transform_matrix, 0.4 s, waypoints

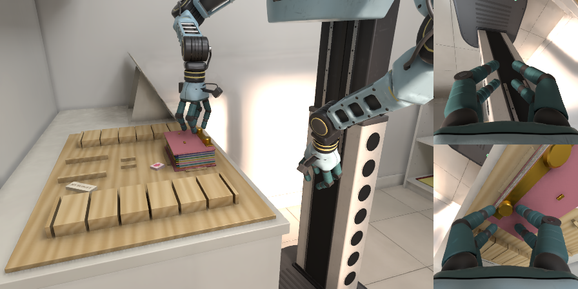R 329 -177 882, 3 -6 -100, 86 50 0, 31, tips 18 -24 131, 19 24 131, -19 24 131, -19 -23 131. L 74 86 760, -31 -35 -88, 22 -93 29, 19, tips 19 18 131, 19 -18 131, -19 -18 131, -19 18 131. Base. Camera 666 633 1140, -43 -84 -34, -89 46 -2
right matrix: -0.501 0.865 0.033 0.329 0.862 0.502 -0.061 -0.177 -0.069 -0.002 -0.998 0.882; gripper: 0.031; thumb: 0.018 -0.024 0.131; index: 0.019 0.024 0.131; middle: -0.019 0.024 0.131; ring: -0.019 -0.023 0.131
left matrix: 0.924 0.222 -0.310 0.074 0.106 -0.931 -0.351 0.086 -0.366 0.292 -0.884 0.760; gripper: 0.019; thumb: 0.019 0.018 0.131; index: 0.019 -0.018 0.131; middle: -0.019 -0.018 0.131; ring: -0.019 0.018 0.131
base: 0.000 0.000 0.000

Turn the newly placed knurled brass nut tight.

right matrix: -0.655 0.755 0.043 0.332 0.753 0.656 -0.054 -0.175 -0.069 -0.003 -0.998 0.881; middle: -0.019 0.023 0.131
left matrix: 0.924 0.222 -0.310 0.074 0.106 -0.931 -0.351 0.086 -0.366 0.291 -0.884 0.760; gripper: 0.020; index: 0.019 -0.018 0.130; middle: -0.019 -0.018 0.130; ring: -0.019 0.018 0.130
